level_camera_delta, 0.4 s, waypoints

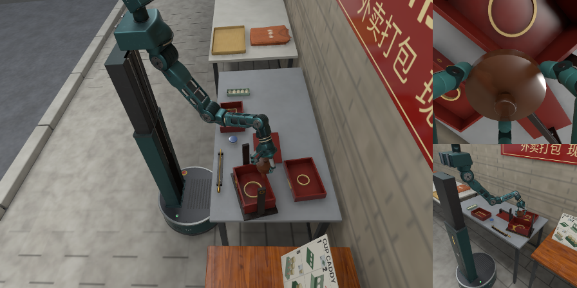R 140 1141 840, 0 100 0, -38 0 92, 90, tips 0 -53 152, 47 27 152, -45 26 152. Base. Camera 2121, -7 75 65, 100 10 0

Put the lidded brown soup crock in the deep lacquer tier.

R428518432499523500485t500533492i450477480m549479480 B500500500
